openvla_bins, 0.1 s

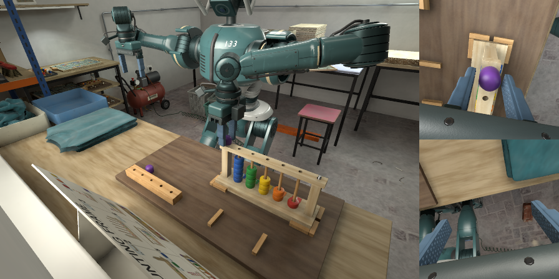R -323 -288 959, 3 85 52, -79 -30 53, 110. L 52 -3 669, 2 85 52, 67 -40 63, 37. Base. Camera 530, -3 -85 -52

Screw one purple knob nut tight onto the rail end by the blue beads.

128 128 128 128 128 128 255 128 128 128 128 124 126 58 128 128 128
